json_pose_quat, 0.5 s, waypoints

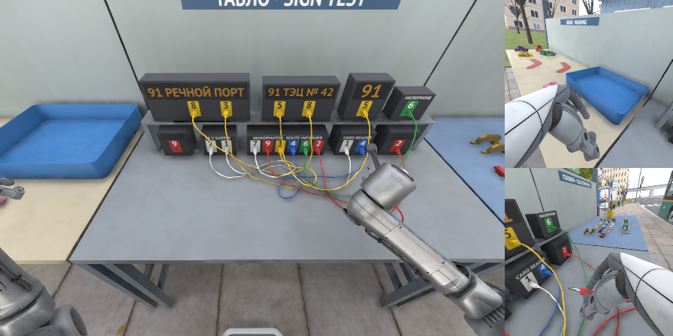R 560 -376 946, 62 7 -78, 10 -99 0, 1, tips 18 39 121, 19 62 123, 7 49 67, -11 47 60. L 446 561 1046, 58 -28 -77, -43 -90 0, 15, tips 16 -28 122, 18 -73 124, 7 -47 80, -11 -44 71. Base. Head 0 46. Camera 134 0 1433, 69 0 -72, 0 -100 0
{"right": {"position": [0.560, -0.376, 0.946], "rotation": [0.018, -0.943, -0.047, -0.329], "gripper": 0.001, "thumb": [0.018, 0.039, 0.121], "index": [0.019, 0.062, 0.123], "middle": [0.007, 0.049, 0.067], "ring": [-0.011, 0.047, 0.060]}, "left": {"position": [0.446, 0.561, 1.046], "rotation": [0.076, 0.917, -0.206, 0.333], "gripper": 0.015, "thumb": [0.016, -0.028, 0.122], "index": [0.018, -0.073, 0.124], "middle": [0.007, -0.047, 0.080], "ring": [-0.011, -0.044, 0.071]}, "base": [0.000, 0.000, 0.000], "head": [-0.001, 0.801]}

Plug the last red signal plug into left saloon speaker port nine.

{"right": {"rotation": [0.019, -0.943, -0.047, -0.329], "gripper": 0.000, "thumb": [0.018, 0.047, 0.119], "index": [0.021, 0.053, 0.119]}, "left": {"middle": [0.007, -0.047, 0.079], "ring": [-0.011, -0.044, 0.070]}}
